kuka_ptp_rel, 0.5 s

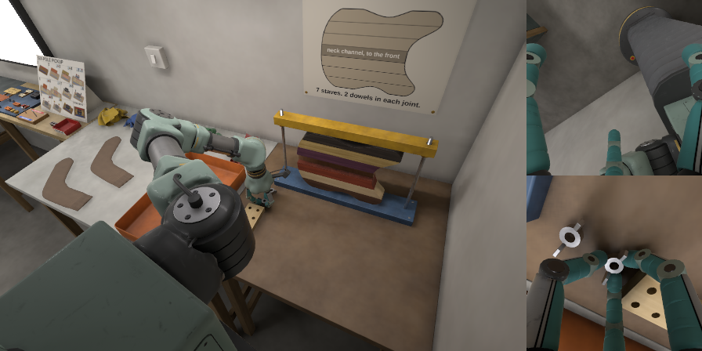R joints 84 20 130 95 90 57 -63, 295 -584 17, 1 -9 -100, -24 97 -9, 18, tips 0 -17 147, 15 9 147, -15 9 147. L joints 128 40 -82 113 -100 136 -60, 340 177 532, 0 0 -100, 0 -100 0, 142, tips 0 82 147, 71 -41 147, -71 -41 147. Torso joints 477. Base. Camera -165 -105 787, 49 -52 -70, -80 -59 -11

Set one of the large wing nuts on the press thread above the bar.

R: PTP_REL {A1 5.07, A2 -0.52, A3 -3.33, A4 4.17, A5 -3.85, A6 1.61, A7 -0.48}
R: GRIP(0.6)
R: SET_thumb({thumb_x 0.0, thumb_y 9.0, thumb_z -3.2})
R: SET_index({index_x -9.1, index_y -6.4, index_z -5.0})
R: SET_middle({middle_x 10.4, middle_y -5.2, middle_z -5.3})
L: PTP_REL {A1 0.03, A2 0.08, A3 0.04, A4 0.08, A5 0.04, A6 0.01, A7 0.02}
